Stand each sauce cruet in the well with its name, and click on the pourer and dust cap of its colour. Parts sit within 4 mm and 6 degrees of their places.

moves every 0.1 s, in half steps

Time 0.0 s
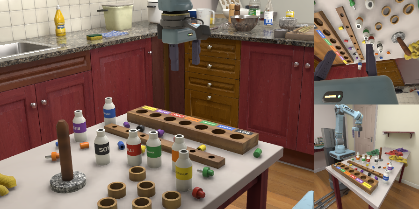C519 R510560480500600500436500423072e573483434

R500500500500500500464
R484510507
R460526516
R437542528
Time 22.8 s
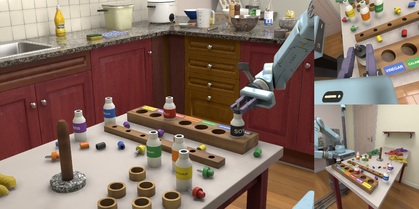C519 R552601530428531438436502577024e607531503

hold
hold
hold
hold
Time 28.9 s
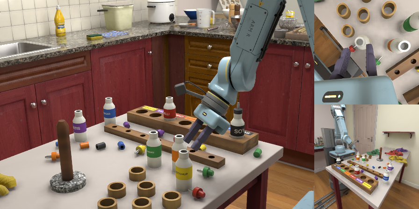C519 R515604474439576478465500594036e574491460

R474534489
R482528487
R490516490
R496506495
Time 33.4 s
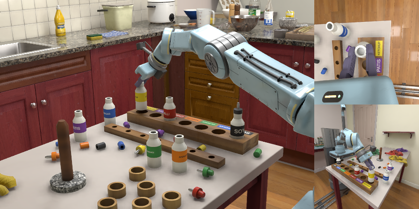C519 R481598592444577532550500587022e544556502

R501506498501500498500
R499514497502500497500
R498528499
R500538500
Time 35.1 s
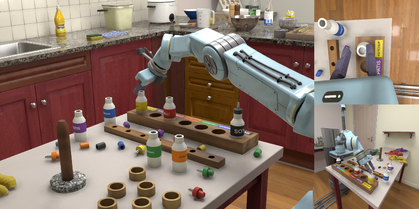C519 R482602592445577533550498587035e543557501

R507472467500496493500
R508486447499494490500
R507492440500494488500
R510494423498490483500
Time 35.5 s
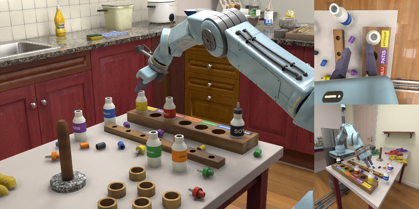C519 R483599581450581531546495589035e541541494

R513498399497484477500
R515500386497482473500
R516502385495482472500
R515502386493480473500
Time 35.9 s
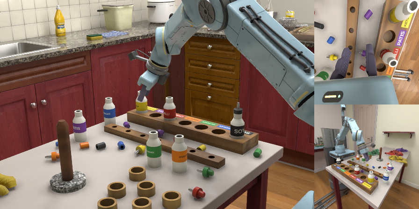C519 R487599557463590523531489594035e538523479

R517502387493480473500
R517502387493480473500
R514500388492480474500
R514500388492480474500
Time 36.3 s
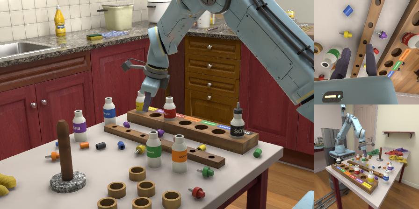C519 R490599532478597513514490598035e536512464

R514502388491480476500
R515502391489480475500
R515502398489480475500e500476452
R511506421489482480500e497486468
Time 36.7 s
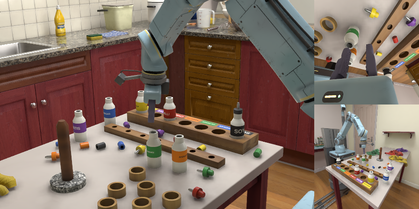C519 R494600509493600504497496600035e535505451

R507512448489484482500e490500485
R502512476493490489500e489506496
R501506491e494504499
Re499502502
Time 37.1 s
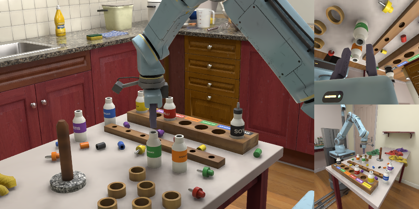C519 R494601504499600500491500600035e534505449

hold
hold
R500520500
R500546500
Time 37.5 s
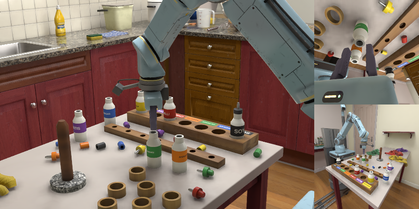C519 R494604504499600500491500600035e533505449

R499550497
R501534494
R501514494
R499504497
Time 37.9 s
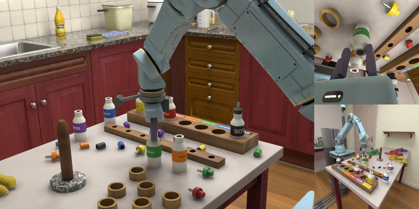C519 R495611504499600500491500600035e531508451

hold
R501500498501500498465
hold
hold
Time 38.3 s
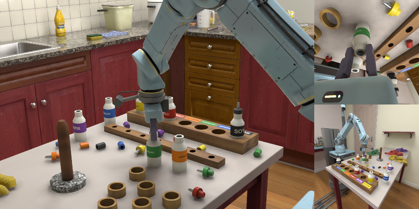C519 R495611503500600500491500600023e530508451

R500500500
hold
hold
hold
hold
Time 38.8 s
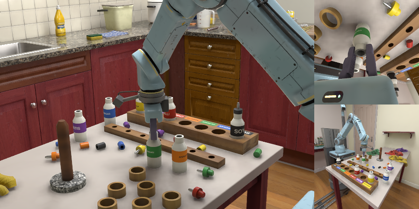C519 R495611503500600500491500600022e530508450

R510480515500494500500
R523462532500488500500
R542456555499484502500
R553466572500484500500
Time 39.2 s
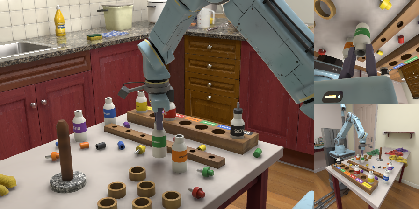C519 R499604510500600500484500599022e535506453

R558474580500482500500
R556484574498482499500
R554488571500482500500
R550490569500482500500
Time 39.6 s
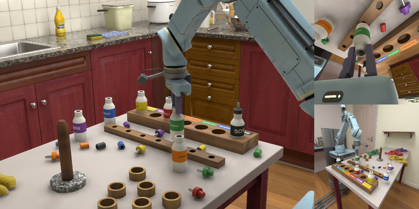C519 R511600527500600500471500596022e542507464

R551490567501482498500
R552492570501482498500
R550494569500482500500
R549496568500484500500
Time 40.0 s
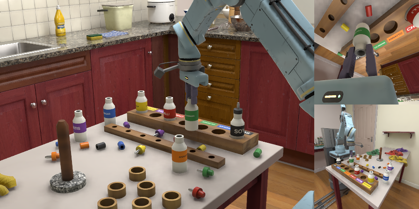C519 R522598542500600500458500591022e548510473

R540500555500486500500
R531504541500486500500
R516504521
R503502506
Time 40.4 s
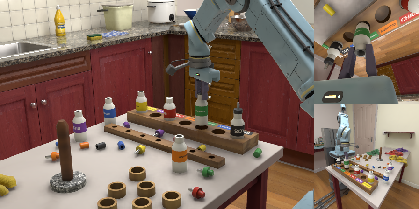C519 R529599551500600499450500586022e551514480

hold
hold
R500508500502500501500
R500520500
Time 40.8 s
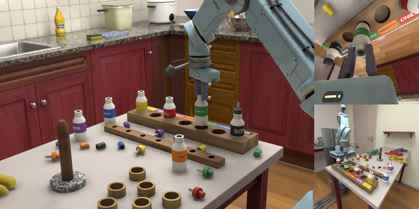C519 R529599551500600500450500587022e551514480

R500532500
R500536500
R500530500
R500520500
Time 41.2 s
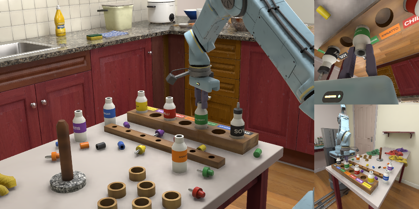C519 R529606551499600500450499586022e550516482

R500510500
hold
hold
R500500500500500500513
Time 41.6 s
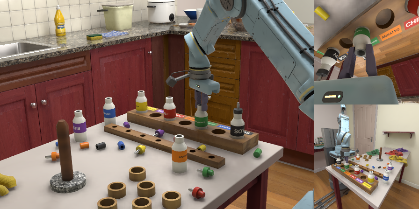C519 R529608551499600500450500587022e550517482

hold
hold
hold
R493494496504496498500
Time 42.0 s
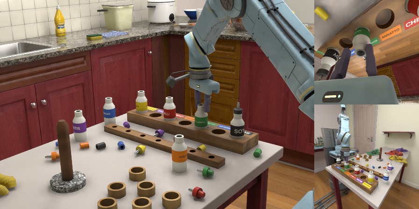C519 R529608551500600501450499586035e550517482

R477482491507492495500
R454482476512488491500
R432496458513484489500
R418512446514482487500e447494448
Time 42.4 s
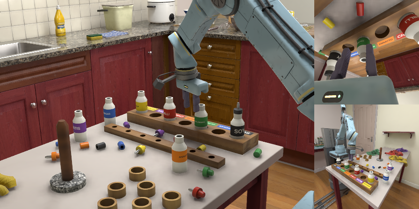C519 R518606544506599510441496581035e543514475

R416520442515482486500e441502447
R419526444515482486484
R423528446514482485500
R424530447515482483500
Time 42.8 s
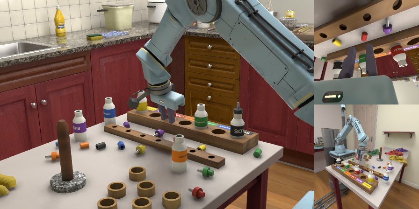C519 R501611532515597522430495571019e530516464

R424530447515482483500
R426530448515482483500
R429528454512484484500
R437530457512484484500
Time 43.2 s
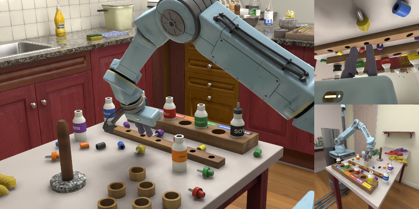C519 R485618521523591534421497561019e516524451

R454528468511486485500
R473518482506490490500
R490508494
hold
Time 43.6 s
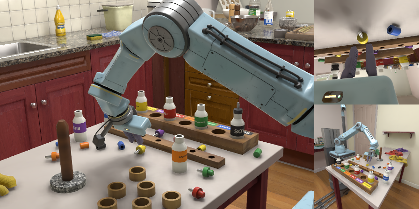C519 R480621518526588539417500556019e510530446

hold
hold
R501524498500502500500
R502546497500504500500
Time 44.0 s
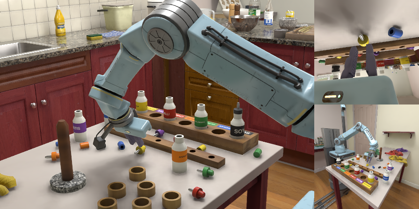C519 R481624517527588538418500557019e509531446

R504546498
R505528499
R504512498
hold
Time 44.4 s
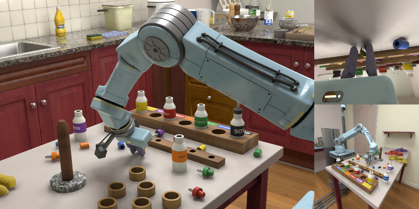C519 R481630517527588538418500558019e507535447

hold
R500500500500500500481
hold
hold
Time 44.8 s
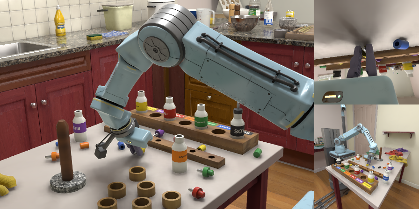C519 R481630517527588538418500558008e507534446

hold
hold
hold
hold
hold
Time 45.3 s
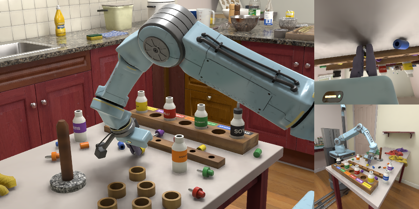C519 R481630517527588538418500558006e507534446

R501478514501504510500
R499456530501510522500
R502446548501514531500
R501452558499514534500
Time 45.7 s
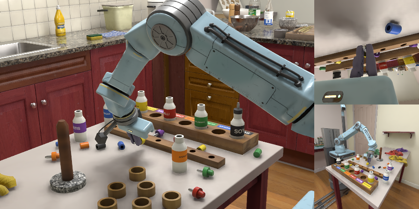C519 R481623523517591537423489563006e512528450

R502458561499514534500
R502464557499514534500
R499468553496516535500
R499474550493516535500
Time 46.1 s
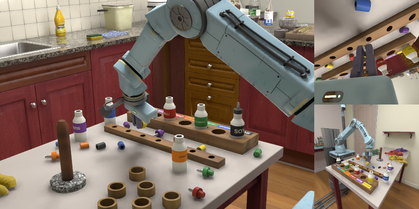C519 R481614535497594535436472571006e522523461

R498476547493516535500
R499476546494516534500
R501474547494516534500
R500474548492514534500
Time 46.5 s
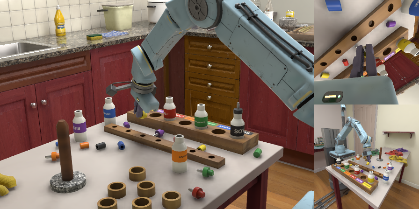C519 R481609546477592532454461580006e533520471

R500476548490514533500
R500478548490514533500
R500476548489514535500
R500476548487514534500
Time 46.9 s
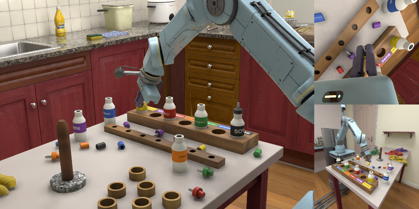C519 R480603556458586528474459587006e544522482

R500476548485514533500
R498476547485512533500
R501476547485512533500
R501476549484512532500e547534546
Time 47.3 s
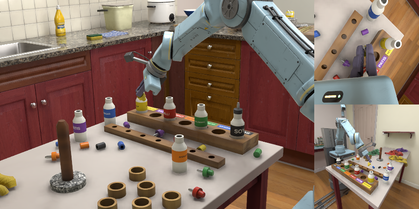C519 R480598567440577524493465593006e553526492

R500478548484510532500
R500478551483510534500
R500480548481510533500
R500482548482510531500
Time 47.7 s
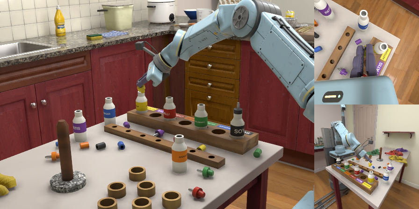C519 R480593577425563520507478597006e561536501

R500484551481508533500
R500490551480508530500
R500506544482506527500
R496516530487504522500
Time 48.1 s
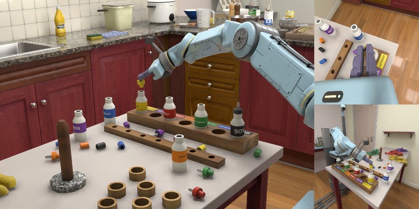C519 R481591588414548516516495599006e562552508

R500512516492502514500
R500504504
R500500500
hold
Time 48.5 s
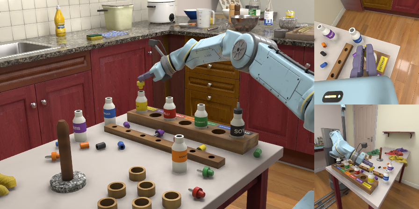C519 R481593590411543516517500599006e562558510

hold
hold
R500508500
R502514501
R502520501
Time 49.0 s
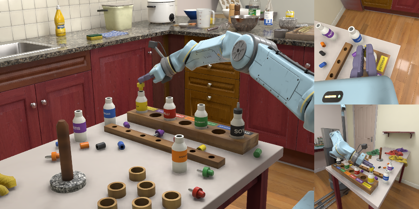C519 R481594590411544515517500599006e562558510

R501524498
R501530498
R500532500
R502526501498500499500
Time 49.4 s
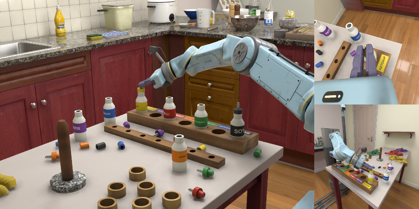C519 R481598590411542516517500599006e563560511

hold
R499516502
R498508499
R498506499
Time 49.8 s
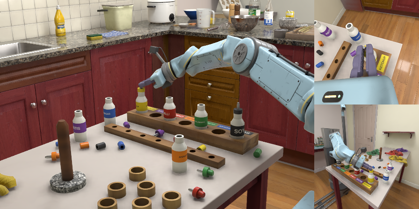C519 R481598590411543515517501598006e563560511

hold
hold
R500516500
R500524500
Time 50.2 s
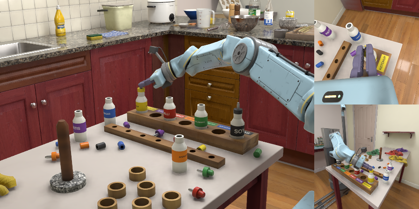C519 R481598590411542516517500598006e563560511

R500528500
hold
hold
hold
R499518502
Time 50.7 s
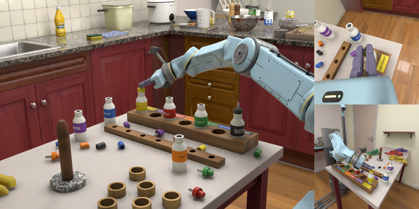C519 R481598590410541516517500598006e563561511

R499508502
R498506499
hold
hold
hold
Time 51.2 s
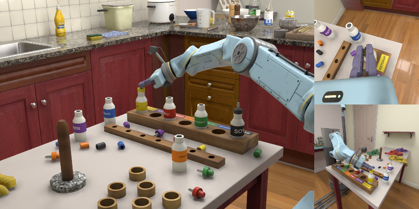C519 R481598590411543515517500598006e563560511

R500500500500500500500
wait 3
R500502500500500500512
hold
hold
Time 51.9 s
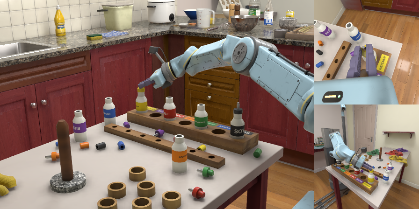C519 R481598590411543515517500598016e563560511

hold
R499498502
R500494504
R500492504
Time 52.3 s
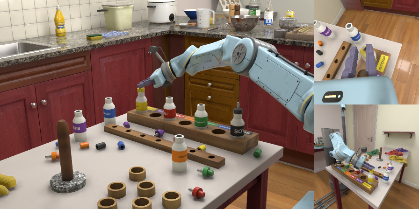C519 R481598591411543515517500598019e562561511

R501496503
hold
hold
R500500500501500498494
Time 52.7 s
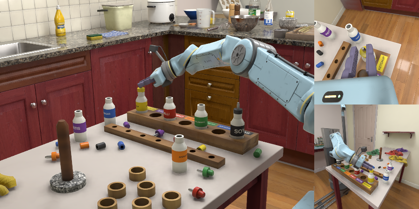C519 R481597591411543515517500598019e562561511

hold
R498500499500500500500
hold
hold
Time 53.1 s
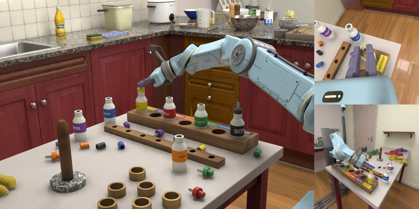C519 R481597591411543516517500598013e562561511

R500504500
R500508500
R500512500
R500514500
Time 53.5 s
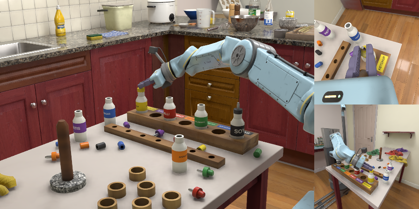C519 R481599591411543516517500598013e562562511

R500520500
R500526500
R500528500
R500522500
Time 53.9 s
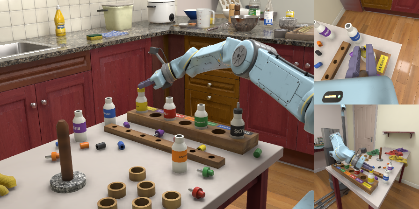C519 R481599591410542516518500598013e562562511

R500506500
R499496502
R499494502
hold
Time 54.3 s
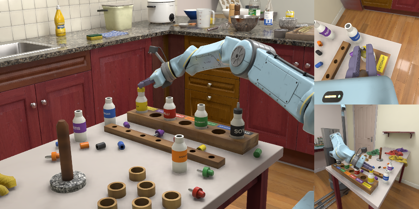C519 R481598591411543516517500598013e562562511

hold
hold
R499508497
R501518498
R500522500
